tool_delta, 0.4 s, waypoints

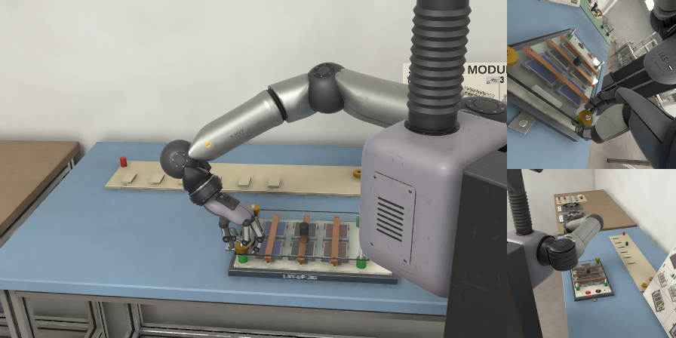R -52 640 958, 4 100 -1, 94 -4 -34, 30, tips 12 18 104, 20 60 105, 5 60 105, -8 34 55. Base. Camera 694, -2 45 89, 100 5 0

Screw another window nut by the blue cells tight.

R499500500500500500490t500501500i500492500m500491500r500500499 B500500500
